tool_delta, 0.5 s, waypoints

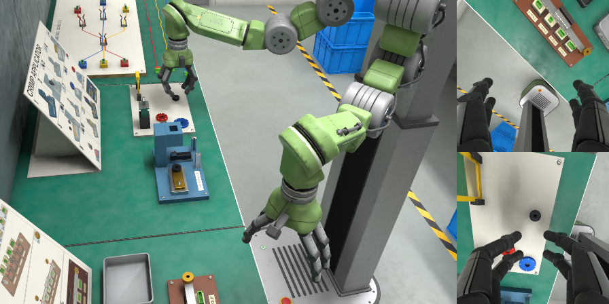R -109 803 1315, 0 100 -2, 93 0 37, 35, tips 19 -25 146, 18 25 146, -18 25 146, -18 -25 147. L 154 684 568, 0 100 0, -82 0 57, 126, tips 18 74 147, 18 -74 147, -18 -74 147, -18 74 147. Base. Camera 1681, 4 62 78, 100 -7 0

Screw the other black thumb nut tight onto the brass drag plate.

R524507516500501499500i500500500m500500500r500500500 L500500500 B500500500
